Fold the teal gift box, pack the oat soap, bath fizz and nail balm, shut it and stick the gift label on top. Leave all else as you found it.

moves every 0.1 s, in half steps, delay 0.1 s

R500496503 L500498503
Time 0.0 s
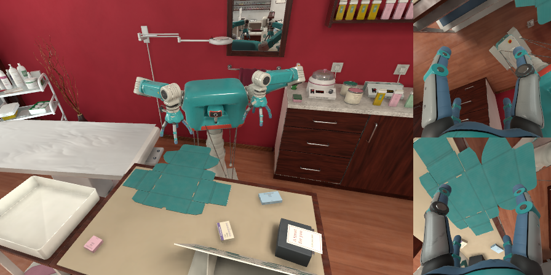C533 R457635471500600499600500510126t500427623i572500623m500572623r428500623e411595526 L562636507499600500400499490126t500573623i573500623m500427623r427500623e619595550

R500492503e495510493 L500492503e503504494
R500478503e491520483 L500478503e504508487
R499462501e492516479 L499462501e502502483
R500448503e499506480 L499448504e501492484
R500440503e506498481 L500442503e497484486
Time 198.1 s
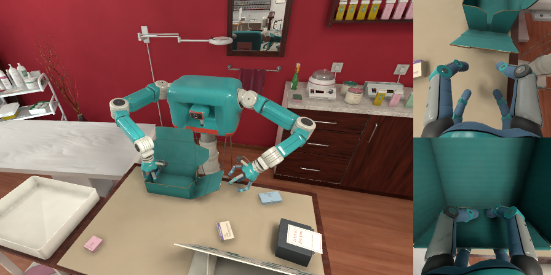C533 R422689450500600500416500446011t500482618i519500619m500506619r494500620e379617506 L528681428433574505453452574066t500540623i539500623m500460623r461500624e613638478

hold
hold
L476524508498498496500
L451546518500494494500
L437536521500496506500
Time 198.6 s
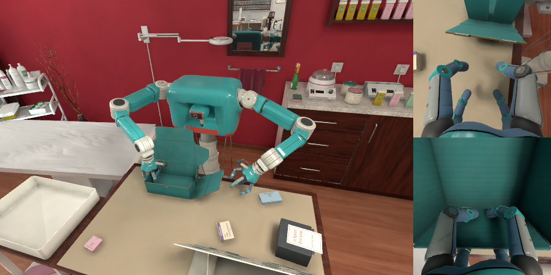C533 R422689450500600500416500446011t500482618i519500619m500506619r494500620e379617506 L523686430435576504450454573066t500540623i539500623m500460623r461500624e611641476

L438512517501500517500
L451498512501502528500
L463488507501502534500
L465482506503502535500
L459478506501504537500
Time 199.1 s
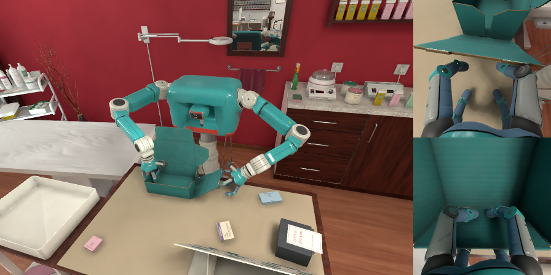C533 R422689450500600500416500446011t500482618i519500619m500506619r494500620e379617506 L511686433421560505462443573066t500540623i539500623m500460623r461500624e607651478

L455474507501504537500
L448472509503506535500
L434468513504510531500
L420468516504514525500
L413472515501514514500
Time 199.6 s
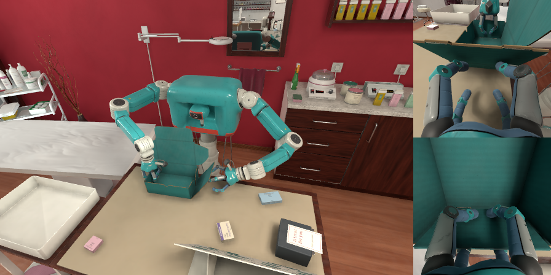C533 R422689450501600500416500446011t500482618i519500619m500506619r494500620e379617506 L493677436406531514489432573066t500540623i539500623m500460623r461500624e597664477

L416480515500512500500
L433486514498508487500
L452492510495504479500
L472496507493502472500
L483500506493502466500
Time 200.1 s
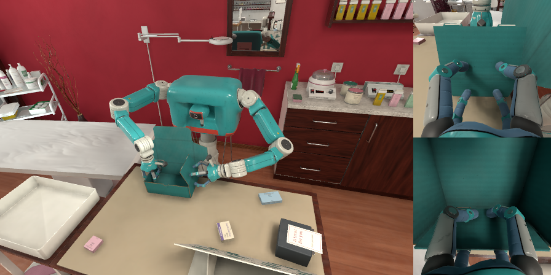C533 R422689450501600500416500446011t500482618i519500619m500507619r494500620e379617506 L478675439410540520488435575066t500540623i539500622m500460623r461500624e586658467

L487500505493500463500
L489502503491500462500i502500501
L489502503491500462500
L489502503494500462500
L489502503494500462500i502500501r501500499
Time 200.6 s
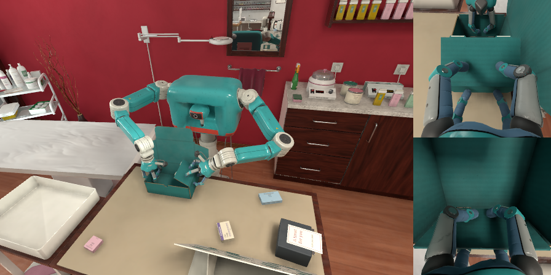C533 R422689450501600500416500446011t500482618i519500619m500506619r494500620e379617506 L476676439428568516469448579066t500540623i539500623m500460623r459500624e580644458

L489504503493500466500
L494504503496500478500i502500501
hold
Li501500501r502500500
hold
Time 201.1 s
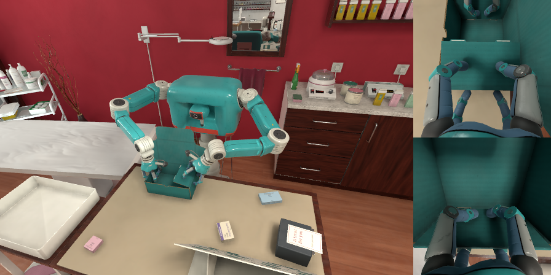C533 R422689450500600500416500446011t500482618i519500619m500506619r494500620e379617506 L475676440443581513459458581066t500540623i541500623m500460623r460500623e574639454

hold
hold
L494502500497500483500
L492504500493500469500
L490506502491500462500i499500500
